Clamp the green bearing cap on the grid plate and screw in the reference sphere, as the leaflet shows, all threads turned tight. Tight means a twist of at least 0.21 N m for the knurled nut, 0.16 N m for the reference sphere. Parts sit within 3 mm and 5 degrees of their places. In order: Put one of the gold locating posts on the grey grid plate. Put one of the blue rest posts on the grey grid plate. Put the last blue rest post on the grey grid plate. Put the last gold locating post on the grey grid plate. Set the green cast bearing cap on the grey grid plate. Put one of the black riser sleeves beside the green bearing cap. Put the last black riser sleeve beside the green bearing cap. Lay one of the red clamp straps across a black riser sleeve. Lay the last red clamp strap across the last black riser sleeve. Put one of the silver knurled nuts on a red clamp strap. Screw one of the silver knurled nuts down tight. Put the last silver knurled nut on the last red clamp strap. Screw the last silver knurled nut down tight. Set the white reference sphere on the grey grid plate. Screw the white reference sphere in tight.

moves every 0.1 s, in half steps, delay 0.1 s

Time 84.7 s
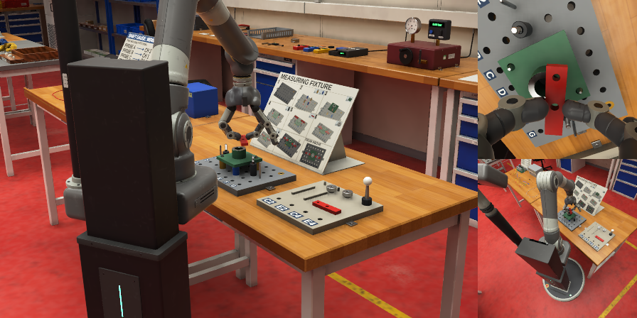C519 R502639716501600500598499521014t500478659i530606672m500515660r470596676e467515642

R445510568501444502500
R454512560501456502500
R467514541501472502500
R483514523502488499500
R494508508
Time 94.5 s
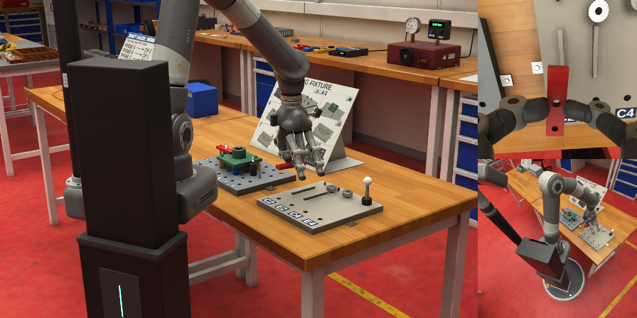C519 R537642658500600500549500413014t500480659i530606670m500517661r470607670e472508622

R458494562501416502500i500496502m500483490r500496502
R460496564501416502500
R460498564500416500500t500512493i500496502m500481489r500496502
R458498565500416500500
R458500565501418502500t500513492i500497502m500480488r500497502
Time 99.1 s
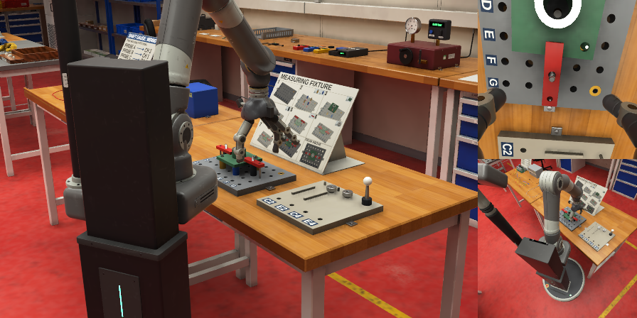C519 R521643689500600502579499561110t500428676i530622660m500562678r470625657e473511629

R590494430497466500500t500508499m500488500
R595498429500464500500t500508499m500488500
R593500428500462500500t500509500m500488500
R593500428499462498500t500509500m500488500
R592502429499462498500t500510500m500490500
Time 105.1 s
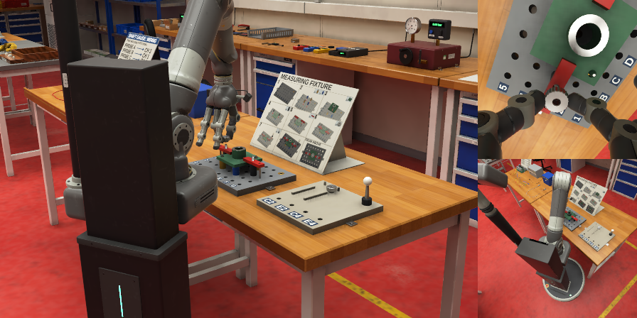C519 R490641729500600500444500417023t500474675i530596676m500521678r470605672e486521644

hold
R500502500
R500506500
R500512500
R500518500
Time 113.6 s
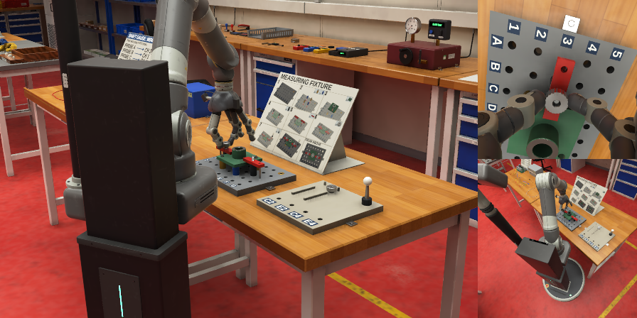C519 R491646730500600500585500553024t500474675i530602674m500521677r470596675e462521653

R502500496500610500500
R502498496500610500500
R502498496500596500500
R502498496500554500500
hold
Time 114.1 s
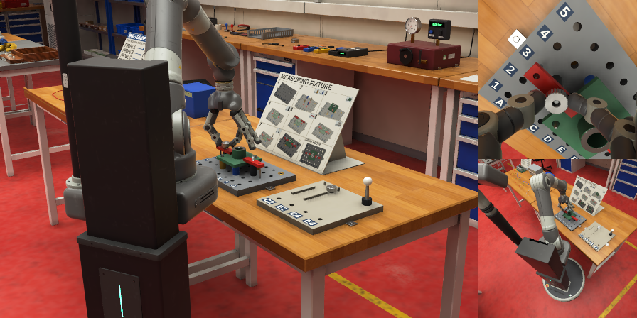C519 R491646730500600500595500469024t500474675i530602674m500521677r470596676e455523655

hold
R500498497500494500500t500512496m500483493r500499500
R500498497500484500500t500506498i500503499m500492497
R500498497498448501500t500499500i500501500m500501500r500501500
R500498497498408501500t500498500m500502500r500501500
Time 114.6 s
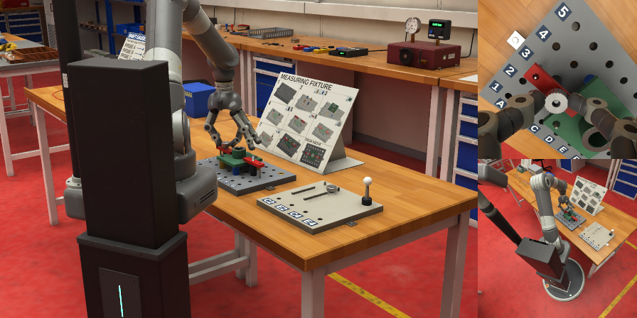C519 R491646730500600500598500478025t500474675i530603673m500522677r470595676e455522655

R500500497500392500500t500497500i500498501m500502500
R502500499500390500500t500497500i500497502m500503500
R500500500500390500500i500503498m500504500r500505497
R498500501500392500500t500499500i500510494r500512493
R499500498500392500500m500503500r500517490
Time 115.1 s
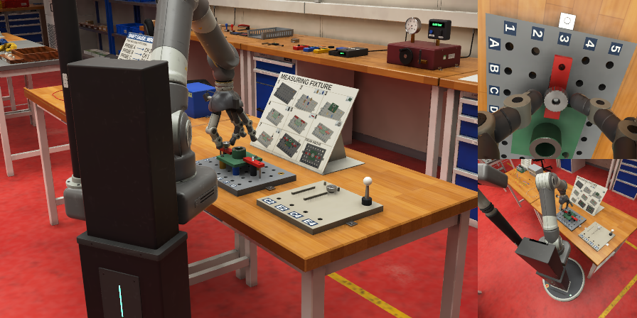C519 R491646729500600500561500579033t500470676i530603673m500526677r470601674e465521652

R500500500500392500500i500515490r500518488
R500500500498392501500i500510493r500515489
R498500501498392501500t500499500i500513489r500511491
R500500500500392500500i500508493
R499500498500392500500i500507494r500504497
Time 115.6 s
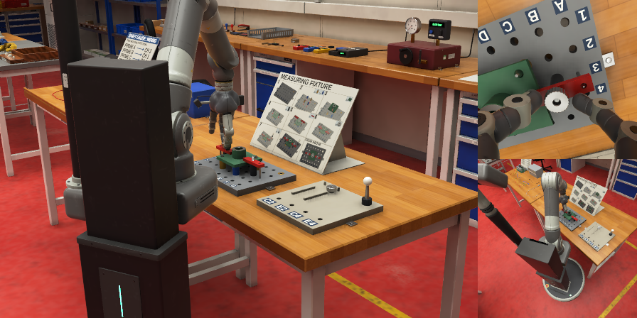C519 R491646730500600500462500593035t500469676i530620661m500528678r470622659e473521650

R499500498500394500500
R500500500500396500500i500502498
R500500500500398500500
R502500499500398500500
R500500497500398500500e517502496
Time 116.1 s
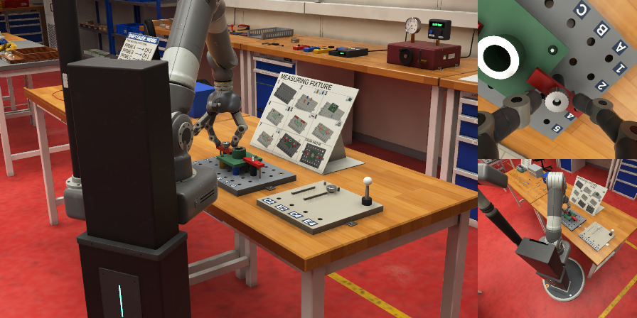C519 R490646729500600500404500526036t500469676i530624657m500528678r470625657e478521648

R499500498498398501500
R500500500500398500500
R502500499500398500500
R502500499500398500500
R500500500500424500500
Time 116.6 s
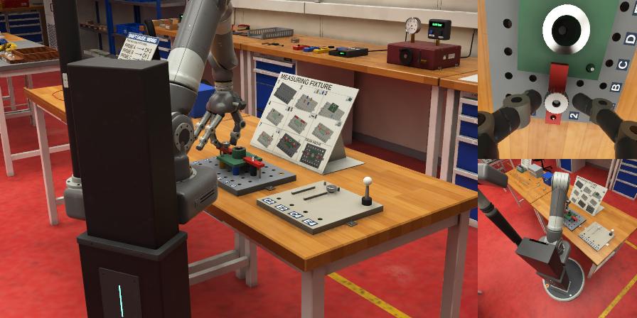C519 R491646729500600500432500426036t500469676i530624657m500528678r470624657e486523646

R500500500500468500500
R500500500500494500500
hold
hold
R500498500500504500500t500509500m500492500
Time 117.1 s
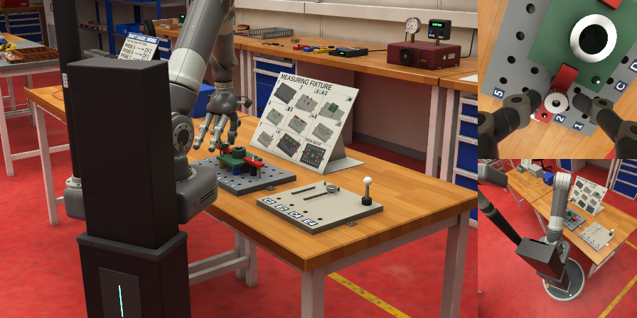C519 R491646729500600500444500417036t500469676i530624657m500528678r470624657e487523646

R500498500500508500500t500511500m500489500
R500500500500516500500t500508500m500493500
R499500498500528500500t500502499i500499501m500497499r500499501
R499502498500552500500t500506497i500494505m500489495r500496504
R498502501500582500500t500512495i500493506m500481492r500492507
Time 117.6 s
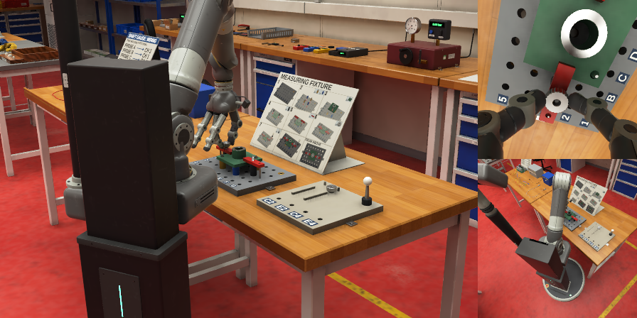C519 R491646729500600500425500434024t500475676i530623658m500521677r470623658e485523647

R498500501500600500500i500492506r500492507
R498500501500604500500t500514495i500492506m500480493r500492506
R500498500500606500500i500492506r500492506
R501498502500606500500i500492505r500493505
R501500502500604500500i500492505r500493505
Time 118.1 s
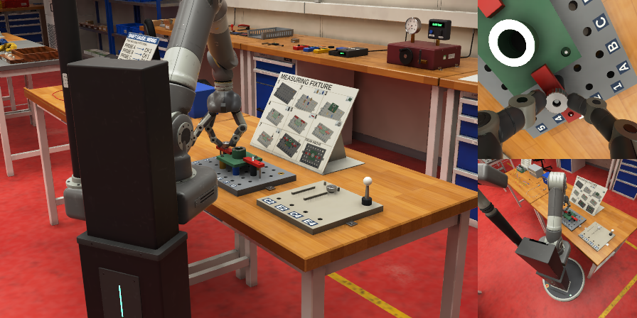C519 R490646729500600500404500527022t500476675i530610668m500521677r470611668e478521649

R501500502502604499500i500492505r500496503
R501500502502604499500i500492505r500498501
R501498502500604500500i500492504m500480492
R503498500500604500500i500493503r500501499
R503500500500604500500i500494503
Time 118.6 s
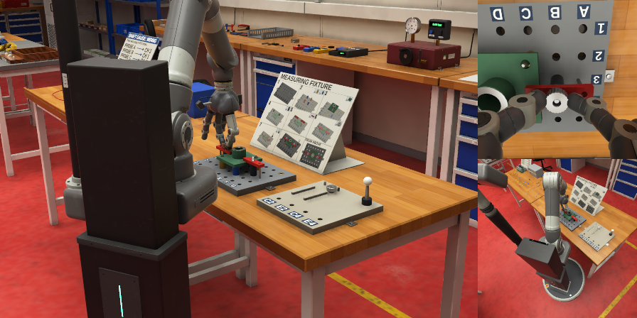C519 R490646729500600500462500593022t500476675i530599674m500521677r470603673e473521650

R503500500500604500500
R503500500499606498500
R504498499499604498500
R504498499500604500500
R503500497500604500500
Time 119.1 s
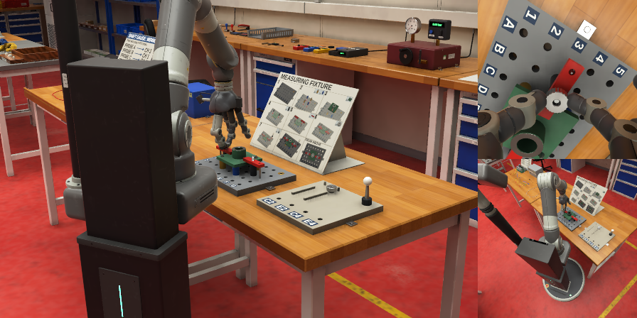C519 R491646730500600500566500575022t500475675i530595676m500521677r470603674e464521652

R503500497500606500500
R503500497500610500500e464504510
R502498496500610500500
R502498496499606498500
R502500496500572500500
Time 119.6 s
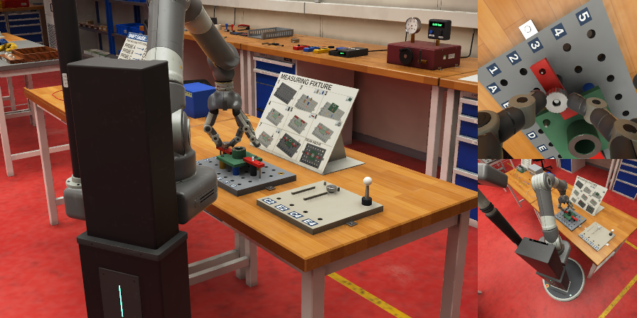C519 R491646730500600500598500481022t500475675i530595677m500521677r470603674e455522655

R502500496500528500500
hold
hold
R500498497500494500500t500508498m500488496r500503498
R500498497500484500500t500501500m500498500r500501500
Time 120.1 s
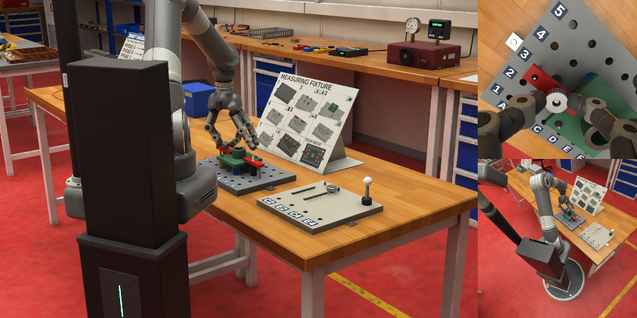C519 R491646730500600500595500469022t500475675i530595677m500521677r470603674e454523655

R500500497500446500500t500499500m500501500
R502500499500408500500t500498500m500502500
R502500499498392501500t500497499m500503499r500500501
R500500500498390501500t500497499m500504499r500498501
R500500500500392500500t500498499i500504498m500504500r500502499
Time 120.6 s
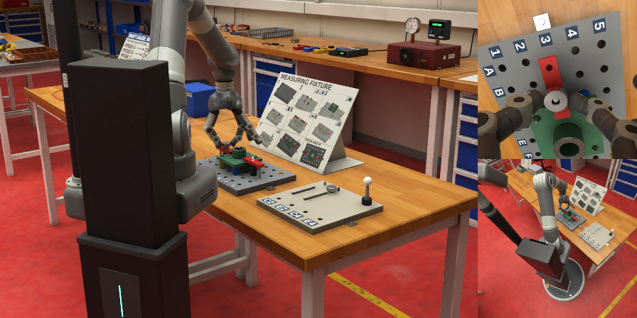C519 R491646729500600500588500547030t500471676i530595677m500524677r470602674e461522653

R500500500500392500500t500499500i500509496r500507495
R497500500500392500500i500517491m500502501r500512492
R498500501500392500500i500516490r500516489
R500500500500392500500i500513491m500501500r500513491
R500498500500392500500i500511491m500501500r500516488
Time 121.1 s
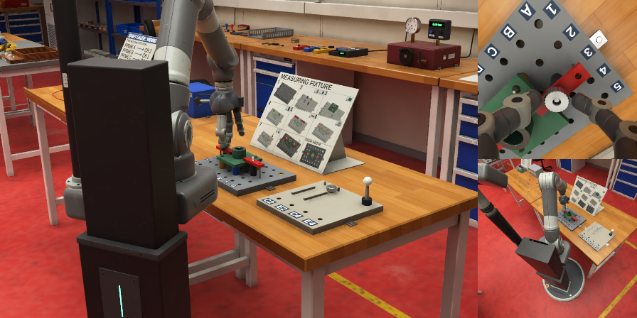C519 R491646730500600500514500599034t500470675i530612667m500527678r470611668e467521652

R499500498498392501500i500510492r500509492
R499500498498392501500t500499500i500508494r500508493
R500500500500394500500r500505496
R499500498500396500500r500503497
R499500498500398500500i500501499r500504497
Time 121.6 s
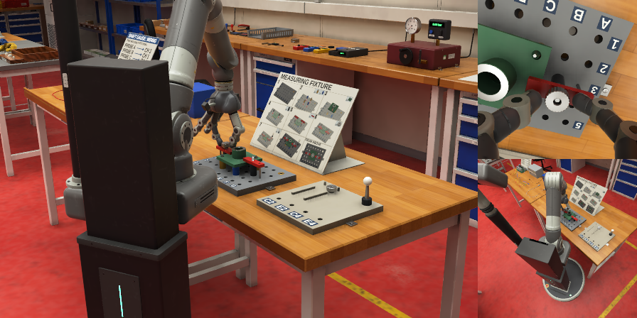C519 R490646729500600500416500554036t500469675i530623658m500528678r470622659e476521649

R500500500500398500500
R500500500500398500500
R502500499498398501500
R502500499498398501500
R502500499500398500500
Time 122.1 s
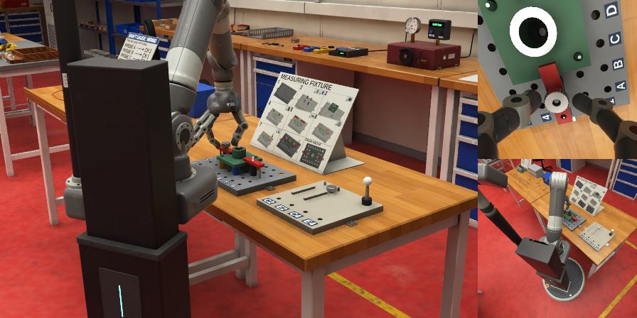C519 R491646729500600499409500458036t500469675i530623658m500528678r470624657e484522647

R499500498500398500500
R500500500500424500500
R501500502500468500500
R500500500500494500500
hold
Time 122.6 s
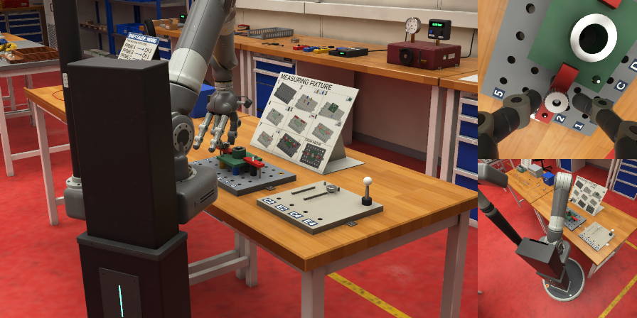C519 R491646729500600500444500417036t500469675i530623658m500528678r470624657e488523646

Ri500501499
R502500499500504500500t500508500m500491500
R500500500500508500500t500511500m500489500
R500500500500516500500t500511500i500502498m500490500
R500500500500528500500t500501499i500501499m500496498r500499501
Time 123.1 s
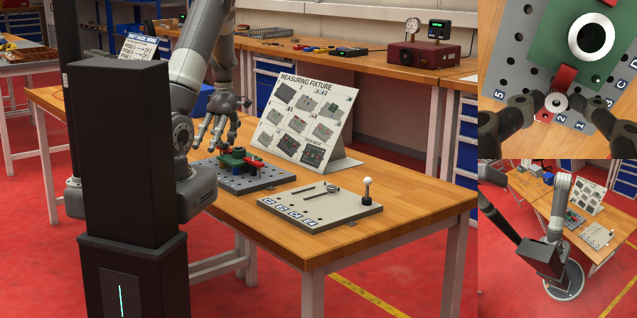C519 R491646729500600500439500421025t500475676i530623659m500523679r470624657e488523646

R499500498500552500500t500505497i500498501m500488494r500493506
R497500500500582500500t500511495i500494505m500480491
R498500501500600500500t500512495i500493506r500492506
R501498502500604500500t500514495i500494505m500480493r500492506
R501498502502604499500i500495504r500492506e466494506
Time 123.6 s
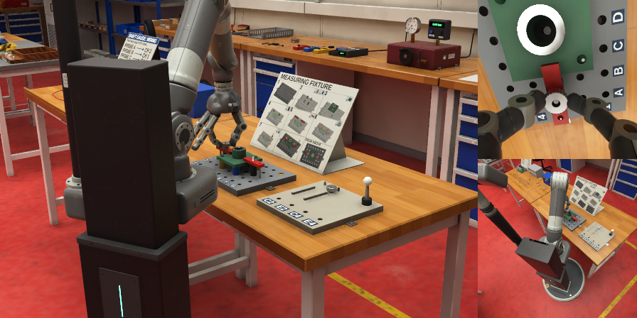C519 R490646729500600499403500476022t500475675i530614666m500520677r470616664e483522647

R501498502502606499500i500495503r500492505
R501498502500606500500i500497502r500492505
R501498502500604500500i500498501m500480492r500492505
R501498502499604498500i500496503r500492505
R503498500499604498500r500492504
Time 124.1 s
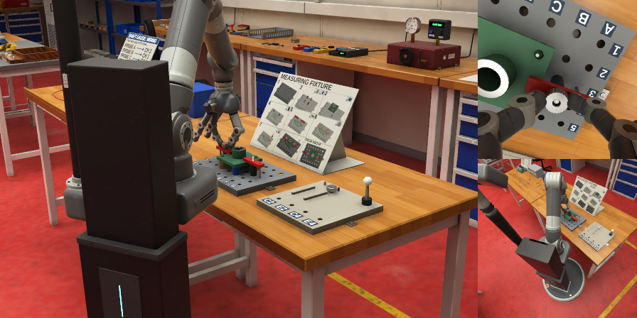C519 R490646729500600500429500570022t500475675i530608670m500521677r470604672e475521649

R503498500502604499500
R503498500502604499500i500502499r500496502
R504498499500604500500r500497501
R504498499500604500500
R504498499499604498500
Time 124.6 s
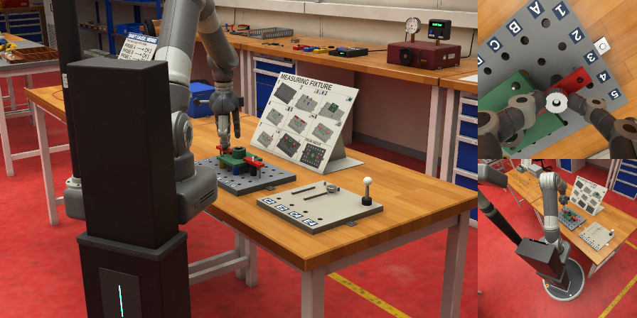C519 R490646730500600500532500595022t500475675i530606672m500520677r470595676e467521652

R503498497499604498500
R503498497500606500500
R503498497500608500500
R502498496500608500500
R502498496500608500500
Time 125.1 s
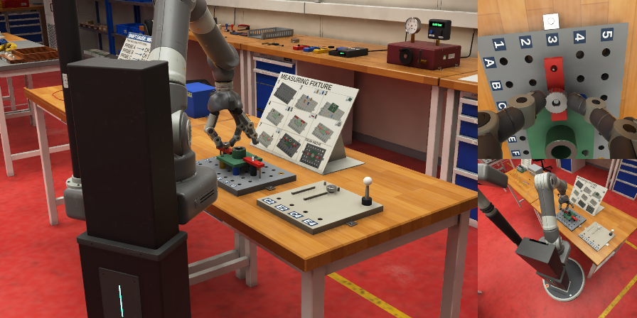C519 R491646730500600500595500532022t500475675i530606671m500520677r470595676e461522653

R502498496500606500500
R502498496500572500500
R500498497500528500500
hold
hold
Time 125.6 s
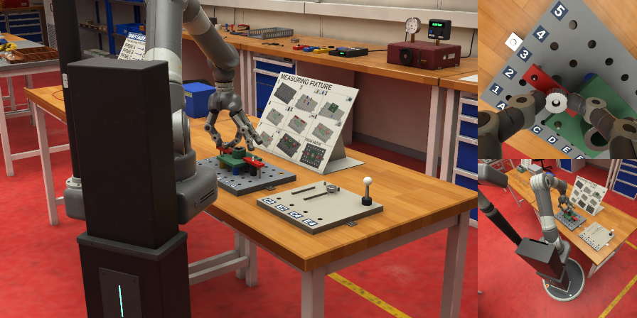C519 R491646729500600500595500468022t500475675i530606671m500520677r470595676e455523655

R500498497500494500500t500508498i500501499m500488496
R500498497500484500500t500501500i500501500m500498500
R500498497498448501500t500499500m500501500
R500498497498408501500t500498500i500501499m500502500
R500500500500392500500t500497499m500503499
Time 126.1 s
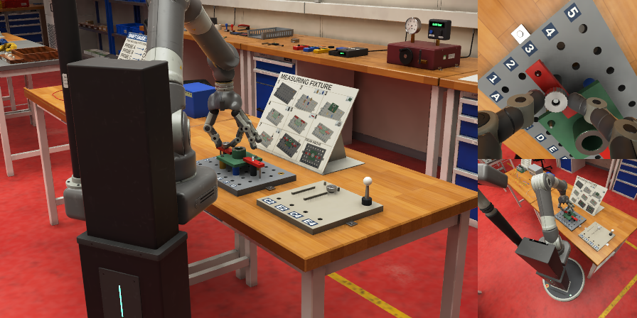C519 R491646729500600500600500506027t500472676i530606671m500522678r470595676e459522654

R500500500500390500500t500497499m500503499
R500500500500390500500
R498500501500392500500t500499500i500505497m500504500r500508496
R497500500498392501500i500512492m500503501r500519490
R498500501498392501500i500512491r500520488
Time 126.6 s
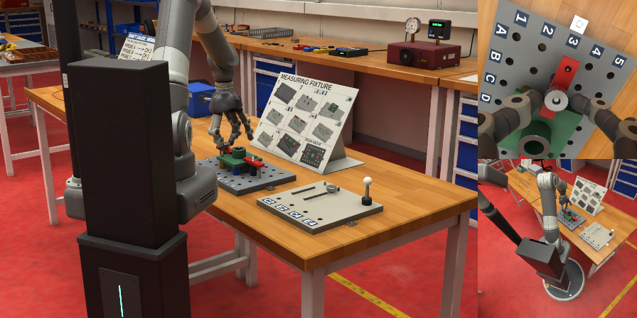C519 R491646729500600500544500590034t500470675i530612668m500527677r470604672e467521652

R500500500500392500500i500511491m500502501r500517488
R499500498500392500500i500509492r500512491
R499498498500392500500i500508493r500508493e520500496
R500500500500392500500i500505496r500504496
R500500500500394500500i500505496r500501499
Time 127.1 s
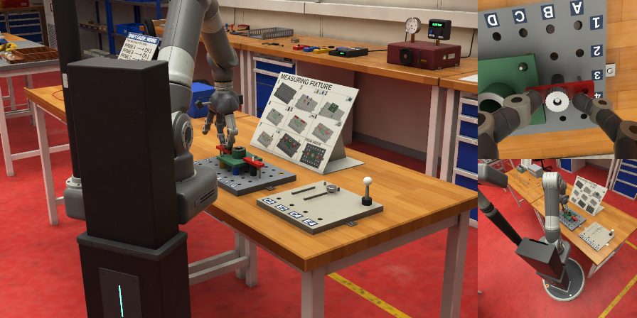C519 R490646729500600500452500588036t500470675i530620661m500528678r470622659e472521650

R500500500498396501500r500503497
R499500498498398501500r500503497
R499500498500398500500i500502498r500505496
R500500497500398500500r500503497
R502500499500398500500
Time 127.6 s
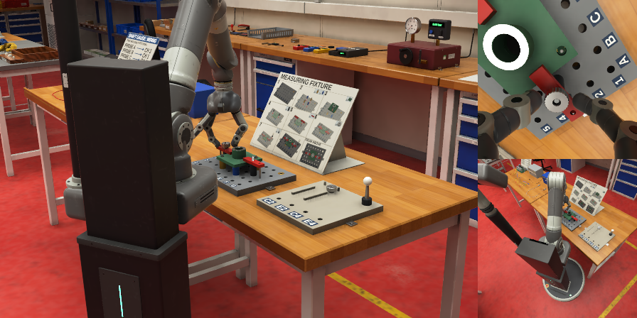C519 R490646729500600500400500497036t500470675i530623659m500528678r470621660e481522648

R500500500500396500500r500505496
R500500500500396500500r500505496
R502500499500398500500
R502500499500426500500
R500500500500468500500
